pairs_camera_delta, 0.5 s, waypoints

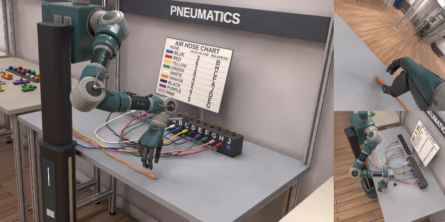R -53 195 1422, -5 94 33, -48 27 -84, 39, tips 15 20 125, 23 74 125, 6 74 125, -10 41 66, -21 39 59. Base. Camera 714, 6 -94 -32

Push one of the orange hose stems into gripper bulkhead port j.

position x=-3 y=+22 z=+6 rotation rx=-0.3 ry=+2.2 rz=+1.3 grip=+1 thumb thumb_x=+0 thumb_y=-1 thumb_z=+0 index index_x=+1 index_y=+0 index_z=-1 ring ring_x=+0 ring_y=+0 ring_z=+0 little little_x=+0 little_y=+0 little_z=+0 | base forward=+0 left=+0 turn_left=+0.0
